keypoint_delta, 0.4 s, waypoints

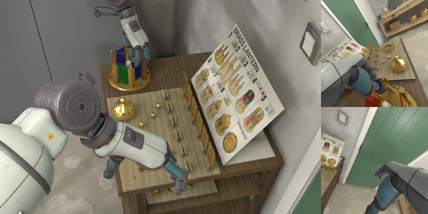R -22 681 405, 0 100 -1, 99 0 -13, 119, tips 21 -14 152, 30 130 154, 6 130 155. L -72 980 1086, 3 100 -6, -63 6 78, 0, tips 22 -48 153, 29 -66 153, 6 -65 154. Base. Camera 1109, 1 75 66, 100 -2 0

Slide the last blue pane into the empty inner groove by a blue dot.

R500500500t500500500m500500500 L500519499498501504504500497t502479492i500512495m501508496 B500500500
